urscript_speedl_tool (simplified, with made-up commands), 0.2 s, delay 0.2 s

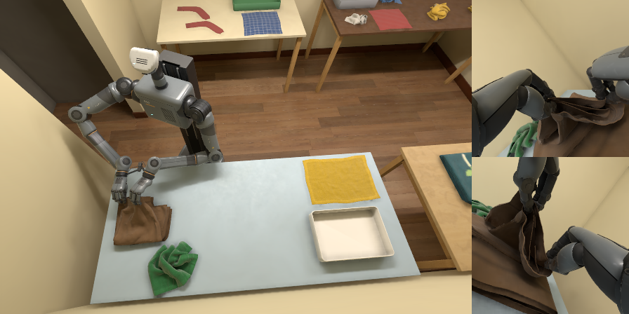R -642 1245 378, 0 73 -69, 0 -69 -73, 0, tips 15 41 124, 24 50 125, 6 50 125, -13 48 121. L -539 1178 360, -24 77 -58, 31 63 71, 0, tips 18 -42 121, 25 -58 125, 6 -58 125, -13 -52 121. Base. Camera 1329, 0 88 47, 100 0 0

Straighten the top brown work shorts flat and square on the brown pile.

right: speedl(in_tool([-0.040, 0.076, -0.048, 0.09, 0.10, -0.07]), a=5)
right: rq_move(255)
right: set_thumb([0.000, 0.000, 0.000])
right: set_index([0.000, 0.000, 0.000])
right: set_middle([0.000, 0.000, 0.000])
right: set_ring([0.000, 0.000, 0.000])
left: speedl(in_tool([-0.005, -0.012, -0.003, -0.05, 0.01, -0.01]), a=5)
left: rq_move(255)
left: set_thumb([0.000, 0.000, 0.000])
left: set_index([0.000, 0.000, 0.000])
left: set_middle([0.000, 0.000, 0.000])
left: set_ring([0.000, 0.000, 0.000])
set_base([0.000, 0.000, 0.00])
